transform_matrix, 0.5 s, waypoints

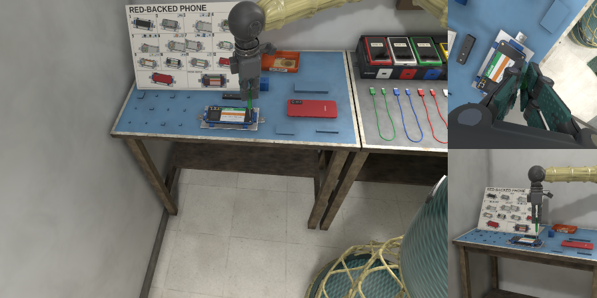R 710 -56 973, 0 -1 -100, -80 60 0, 6. Base. Camera 271 425 1585, 46 -37 -81, -72 -69 -9
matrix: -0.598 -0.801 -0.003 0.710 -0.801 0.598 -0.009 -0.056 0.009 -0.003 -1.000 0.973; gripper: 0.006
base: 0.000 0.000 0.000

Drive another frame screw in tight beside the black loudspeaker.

matrix: -0.600 -0.800 -0.003 0.708 -0.800 0.600 -0.009 -0.057 0.009 -0.003 -1.000 0.963; gripper: 0.000
